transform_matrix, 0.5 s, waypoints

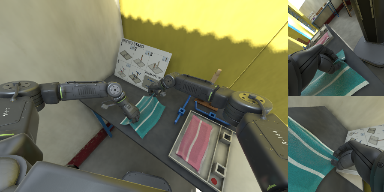R 590 43 72, 0 0 -100, 42 91 0, 4, tips 15 33 102, 18 50 105, 3 51 105, -11 47 102, -24 49 92. L 392 135 72, 0 0 -100, 42 91 0, 5, tips 13 -33 102, 17 -50 105, 3 -52 105, -10 -49 102, -24 -50 92. Base. Camera 131 16 611, 63 12 -77, 19 -98 0
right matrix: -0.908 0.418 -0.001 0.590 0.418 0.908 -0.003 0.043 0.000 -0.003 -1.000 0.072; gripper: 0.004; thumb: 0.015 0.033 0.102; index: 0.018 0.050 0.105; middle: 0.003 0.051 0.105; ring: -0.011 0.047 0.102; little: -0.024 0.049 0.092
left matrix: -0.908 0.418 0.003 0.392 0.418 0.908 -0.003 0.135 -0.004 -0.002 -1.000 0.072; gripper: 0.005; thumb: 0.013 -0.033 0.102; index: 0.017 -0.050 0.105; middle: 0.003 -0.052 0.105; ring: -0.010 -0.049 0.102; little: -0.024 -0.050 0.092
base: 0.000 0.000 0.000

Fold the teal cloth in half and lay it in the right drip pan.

right matrix: -0.912 0.410 -0.006 0.590 0.410 0.912 0.000 0.044 0.005 -0.003 -1.000 0.187; gripper: 0.000; thumb: 0.014 0.038 0.101; index: 0.018 0.046 0.104; middle: 0.003 0.048 0.104; ring: -0.011 0.046 0.102; little: -0.023 0.048 0.092
left matrix: -0.914 0.406 -0.003 0.392 0.406 0.914 -0.006 0.135 0.000 -0.007 -1.000 0.187; gripper: 0.000; thumb: 0.014 -0.039 0.101; index: 0.017 -0.045 0.103; middle: 0.003 -0.048 0.104; ring: -0.010 -0.046 0.102; little: -0.023 -0.048 0.092
